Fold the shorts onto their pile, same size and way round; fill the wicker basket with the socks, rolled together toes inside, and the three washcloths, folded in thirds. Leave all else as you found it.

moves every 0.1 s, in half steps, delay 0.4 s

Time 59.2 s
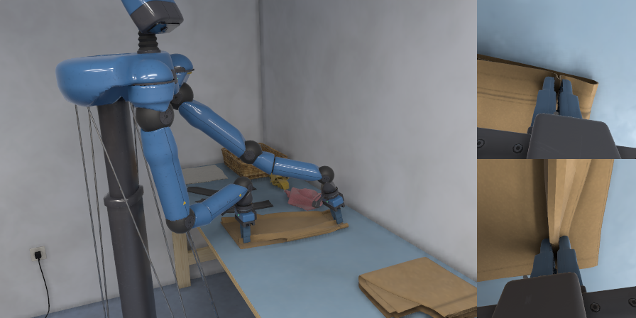C516 R497702632500600500536500407009e444648572 L597700664528595511538499407008e505618663

R502502497500500500510 L500506500500500500509
R503502495500500500505 L499504497
R504502493499498502515 L501504494500500500521
R502502492 L502506492
R502502492500500500514 L502504492502500501511
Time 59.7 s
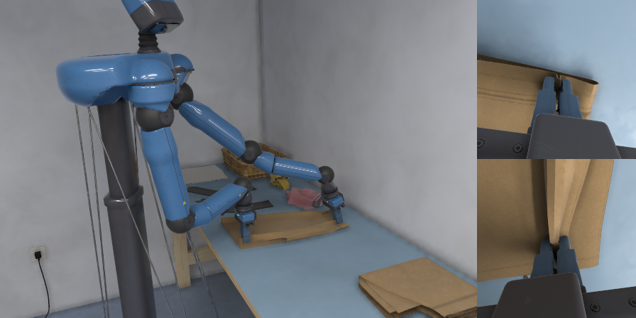C516 R497702632501600500536500407009e444648572 L597700664528595511538499407008e506618663

R503502490 L503504490
R505502491500500500508 L502506492499500502510
R505502491 L502504492
R504502493500500500504 L502504492500500500505
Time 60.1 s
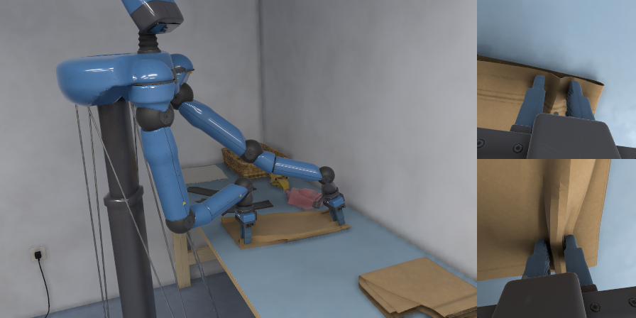C516 R497702630500600500537500407029e444648571 L598701663528595511538499407035e506617663

R504504493
L500504496
hold
hold
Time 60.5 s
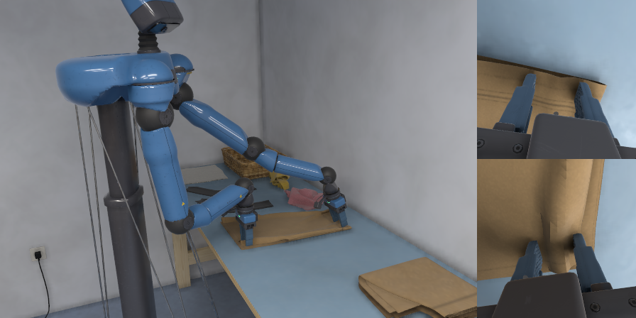C516 R498702629500600500537500407044e443648570 L598701661528595511538500407053e509614662

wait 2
R503494495 L500496496502500501500
R504486493502502501504 L501488494503500502500
R505482491503502502500 L502482492505498503500
R503480490503500502508 L503478490507498504503
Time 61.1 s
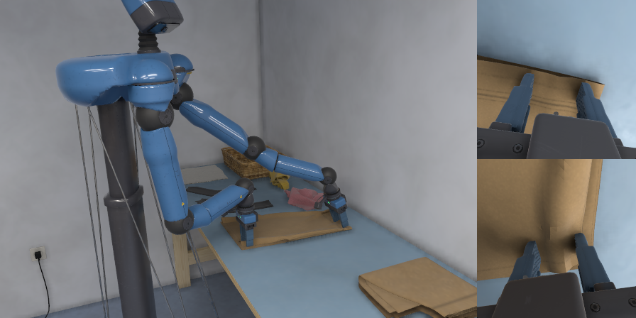C516 R498702628500600501537501407044e443648570 L599701660528595511538500407054e509613661

R503482490504500500500 L504480486508498502500
R504486489506500501500 L506484485506498501504
R505490487 L505488487505498503500
R504492489503500502500 L505488487505498503500e532438484
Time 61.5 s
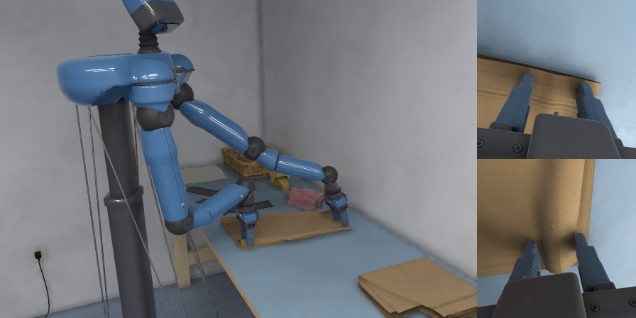C516 R499700627499600502536502407046e443648569 L599698659527595514538503408054e509613660

L501492491e521462489
R501500498500500500503
hold
hold
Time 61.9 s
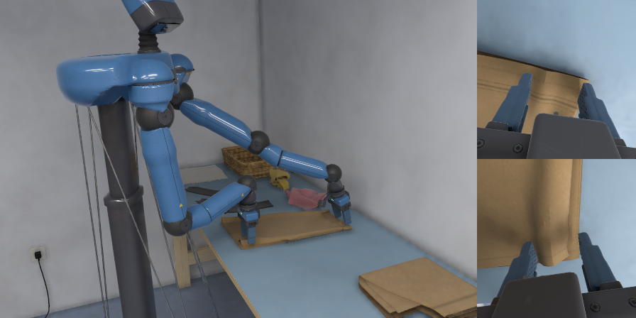C516 R500697624498600506537506407052e442648568 L600695656525595519539508408058e514605657

hold
hold
hold
hold
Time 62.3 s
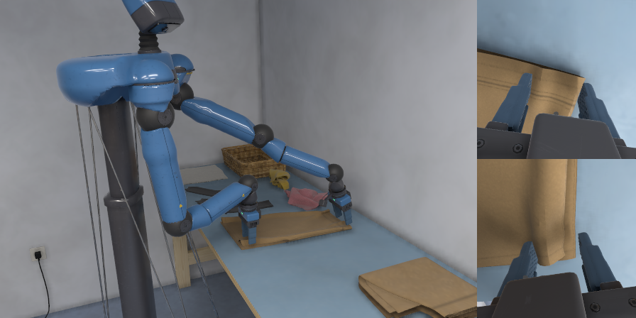C516 R500696624498600506537507407052e442649567 L600694655524595520540509409058e517600655

hold
hold
hold
hold
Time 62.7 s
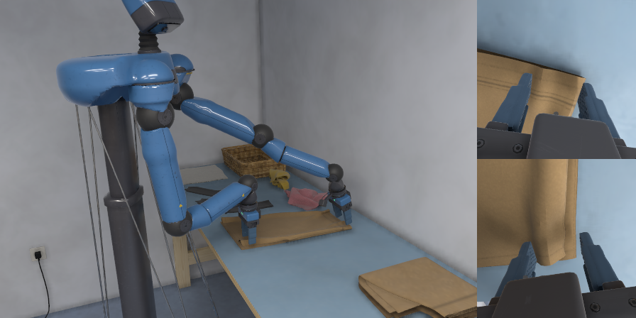C516 R500696624498600506537507407055e442649568 L600694655524595520540509409058e517600655

hold
L500500500
hold
L500500500e508486498
Le514478496
R500498500
Le508486498
hold
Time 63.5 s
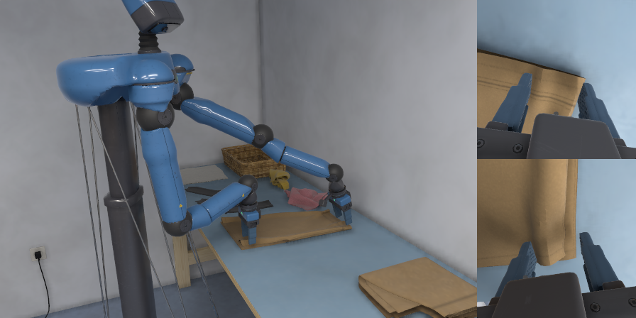C516 R500696624498600506537507407055e442649568 L600694655524595520540509409058e517600655

Le507490500
hold
hold
L500500500e503500499
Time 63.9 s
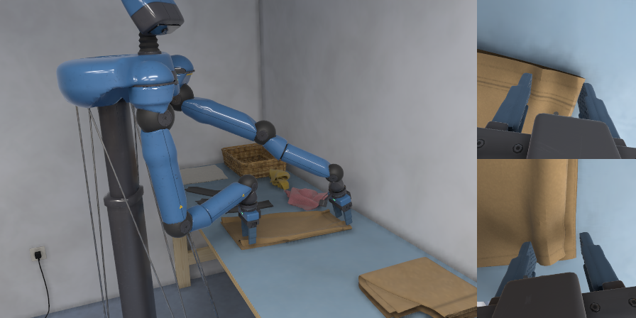C516 R500696624498600506537507407055e442650568 L601694655524595520540509409058e519597655

Le503500499
hold
hold
L500500500
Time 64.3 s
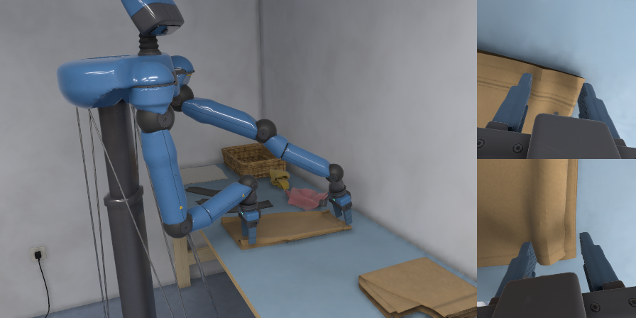C516 R500696624498600506537507407055e442650568 L601694655524595520540509409058e520595655

hold
hold
R500502500 L500502500e503500499
R500510500e500514500 L500510500e503508499
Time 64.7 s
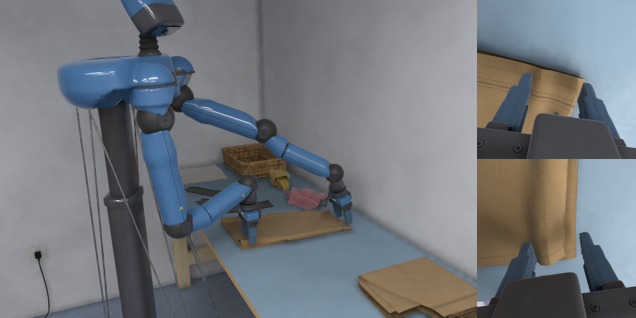C516 R500696624498600506537507407055e442651568 L601694655524595520540509409058e520595655

R500518500e500522500 L500518500e501518498
R500520500e498522499 L500520500e500520500
R500512500e498512499 Le500512500
Re498504499
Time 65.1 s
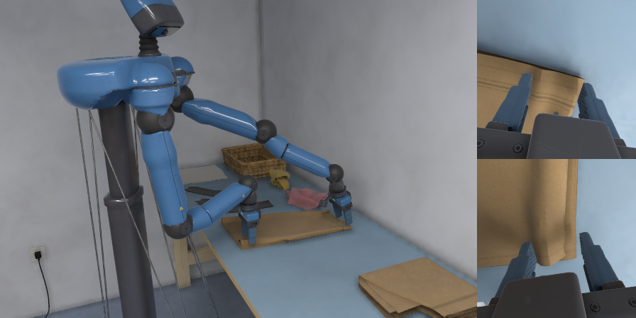C516 R500697624498600506537507407055e442651568 L601695655524595520540509409058e520596655

L500498500
hold
hold
R500502500502500501500 L500504500504500498500
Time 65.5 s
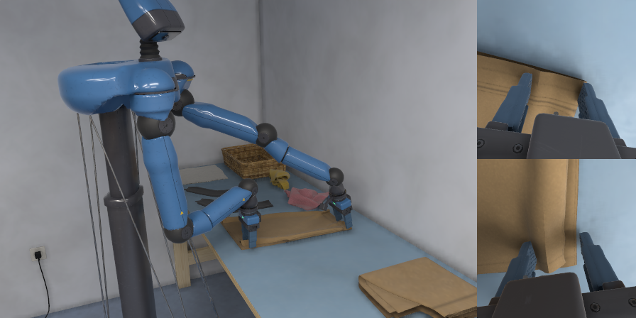C516 R500700624498600506537507407055e442655568 L601698655524595520540509409058e520599655

R500504500502500501505 L499506497506498494497
R497506501 L499508495507498492500
R499508502500498500508 L499508495509498493504
R499508502502498501500 L499512495510498492500
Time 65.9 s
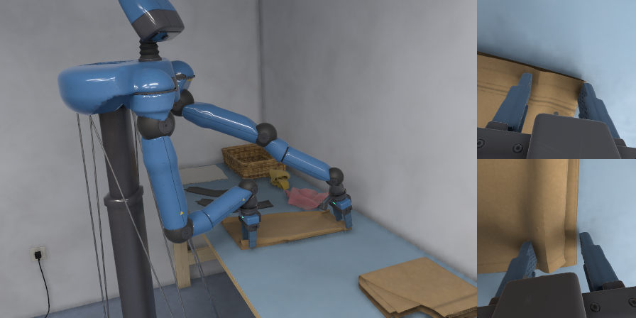C516 R500700624498600507537507407055e442655568 L601698655524595520540510409058e520599655

R499508502 L499510497510498492492
R500508500 L499508497507500492500
L497510498506500494500
R502504501
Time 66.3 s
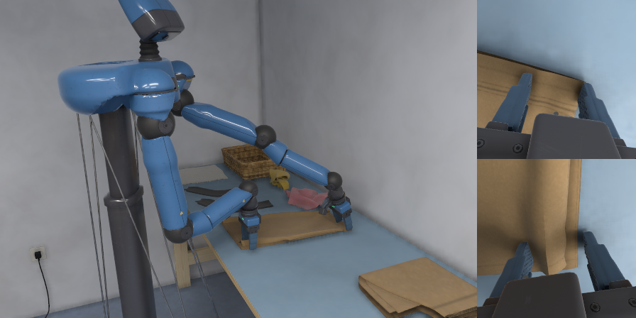C516 R500702624497600507537508408063e442655568 L601700654528592526542513410053e519601652

R502504501502500501503 L498510499502500501503
hold
hold
hold
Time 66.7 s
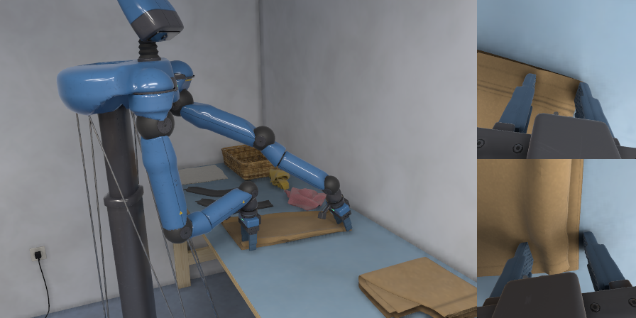C516 R500702624497600508537508408063e442655568 L601700654534589531543515411049e518601650

hold
hold
R501506498498500499500
R500506500497500498500
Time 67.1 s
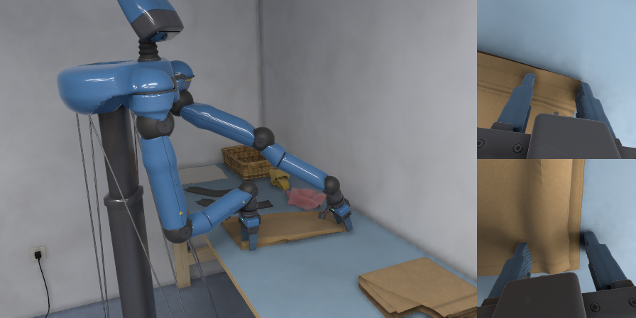C516 R500702624497600508537509408066e442655568 L601700654534589531543515411052e518602650

R500504500496500500500
R501504498
hold
hold
L495510501
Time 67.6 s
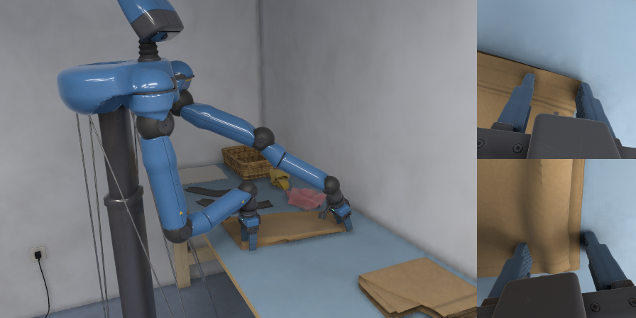C516 R500703624498600507537507408066e442655568 L601700654534589531543515411052e518602650

R501494498e498490499 L495502501e497498501
R501480498e498476499 L496486502e495486501
R502470501e500466500 L496474502e496476502
R499472502e500470500 L497472501e497474501
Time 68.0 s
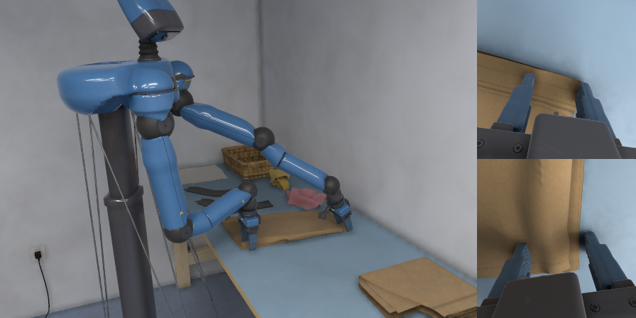C516 R500703624498600506537506407066e442655568 L601700653534589531543515411052e518602650

R497484501e498484499 L497484501e499486502
Le497496501
hold
hold
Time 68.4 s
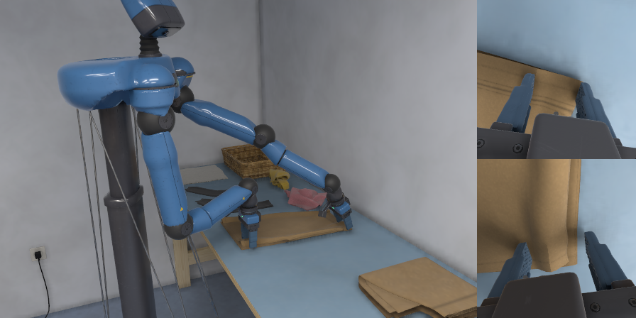C516 R500699624497600506537506407066e442651568 L601697654533589531543515411052e518598650

hold
hold
hold
L501498498
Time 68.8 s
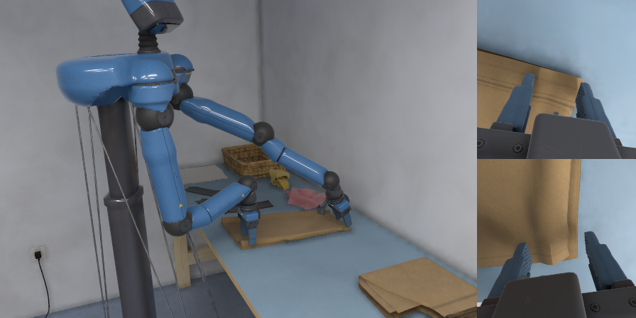C516 R499697624498600505537506407066e442649568 L600695654533589531543515411052e518597650

L505500499499500497500
L508502498500500496500
L510502499501500494500e476544505
L505500499501500494500e472550504
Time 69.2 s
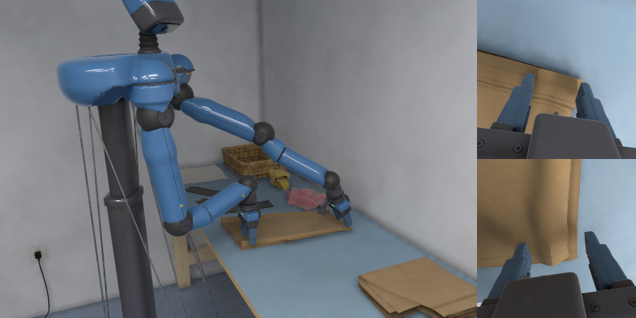C516 R500697624497600506537506407066e442649568 L601695654533589531543515411052e518597650

L504496498501502494500e469550505
L501496498501502494500e466552506
L497494501501502494500e465552507
L496492500500500493500
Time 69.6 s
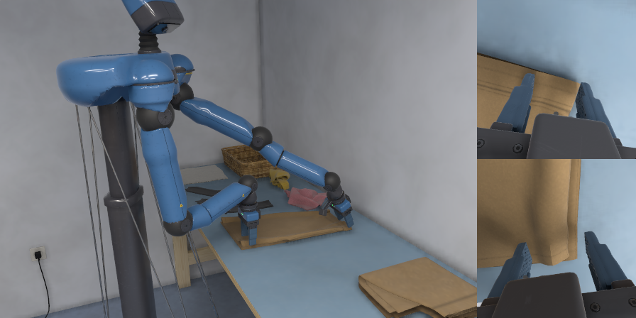C516 R500697624497600506537506407066e442649568 L602696653535588531543514411052e515603651

L493492500499500495500
L490492501500500496500
L490492501
L493494500501502498500
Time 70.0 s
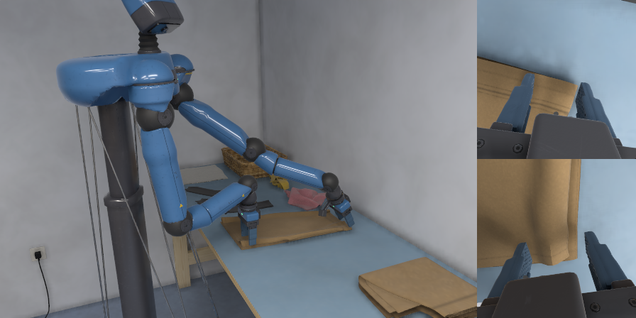C516 R500697624497600506537506407066e442649568 L603695653540586532543513411052e507614652

hold
hold
hold
R500502500 L500502500
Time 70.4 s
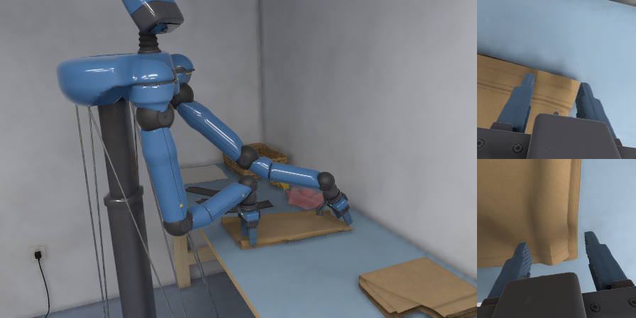C516 R500697624497600506537506407066e442649568 L601693653542585532544511411052e501621653

R500514500e500516500 L500514500e497518501
R500526500e500530500 L500526500e497532501
R500528500e500532500 L500528500e497534501
R500516500e500518500 L501516498e498520499
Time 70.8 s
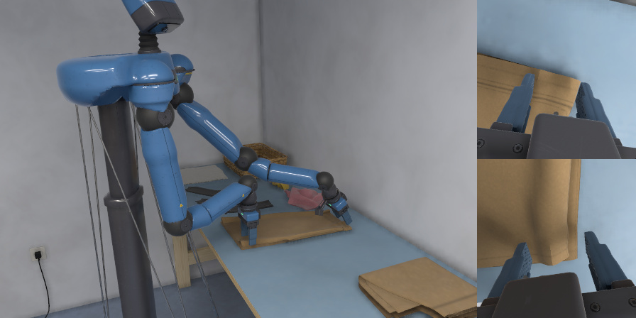C516 R500697624497600506537506407066e442649568 L601693653543585531543511410052e500622653

Re498504499 Le498506499
hold
hold
hold
